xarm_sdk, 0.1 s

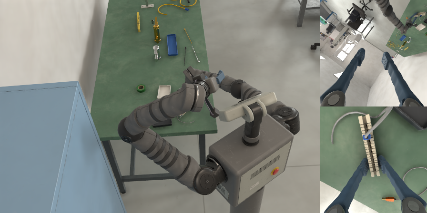R 702 -179 21, -2 12 -99, 98 22 0, 23. L 165 75 808, 48 -74 -47, 60 67 -45, 46. Camera -597 711 1758, 60 -31 -74, -56 -82 -10
right.set_servo_cartesian([701.9, -179.5, 20.8, 179.8, -7.1, 102.5])
right.set_gripper_position(156)
left.set_servo_cartesian([165.5, 74.7, 807.9, -136.5, 49.5, 174.1])
left.set_gripper_position(315)

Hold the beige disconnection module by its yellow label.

right.set_servo_cartesian([681.7, -183.4, 21.3, 180.4, -21.1, 91.3])
left.set_servo_cartesian([243.1, 41.6, 769.0, -142.8, 38.8, 170.7])
